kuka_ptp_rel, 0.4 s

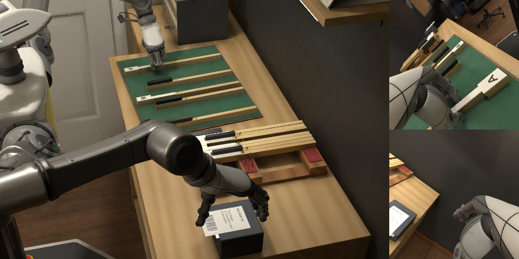R joints 47 127 -35 123 110 -54 25, 471 -511 287, 0 0 -100, 100 0 0, 104, tips 9 -10 133, 25 112 135, 7 113 135, -11 113 131. L joints 39 102 -49 109 136 -58 -83, 483 475 30, 14 1 -99, -8 100 -1, 17, tips 16 -34 134, 26 -67 136, 7 -67 135, -11 -44 71. Torso joints 593. Base. Camera 228 -1284 1152, 17 76 -63, 97 -23 -1

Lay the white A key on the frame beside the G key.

L: GRIP(7.2)
L: SET_thumb({thumb_x 0.6, thumb_y -4.0, thumb_z 0.0})
L: SET_index({index_x 0.0, index_y 7.4, index_z -0.4})
L: SET_middle({middle_x 0.0, middle_y 5.9, middle_z 0.1})
